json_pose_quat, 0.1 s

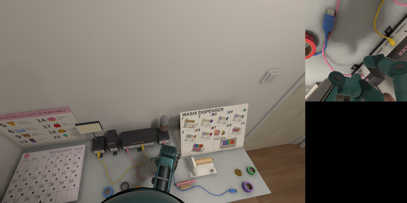R 409 -113 91, 54 10 -84, 82 16 55, 33, tips 0 30 107, 19 11 152, -19 11 152. Base. Camera 108 -15 913, 67 -12 -74, -18 -98 0
{"arm": {"position": [0.409, -0.113, 0.091], "rotation": [0.184, 0.609, 0.740, 0.219], "gripper": 0.033, "thumb": [0.000, 0.030, 0.107], "index": [0.019, 0.011, 0.152], "middle": [-0.019, 0.011, 0.152]}, "base": [0.000, 0.000, 0.000]}

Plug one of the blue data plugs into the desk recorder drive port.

{"arm": {"position": [0.408, -0.113, 0.091], "rotation": [0.180, 0.603, 0.745, 0.220], "gripper": 0.025, "thumb": [0.000, 0.006, 0.125], "index": [0.021, 0.012, 0.140], "middle": [-0.021, 0.012, 0.140]}, "base": [0.000, 0.000, 0.001]}
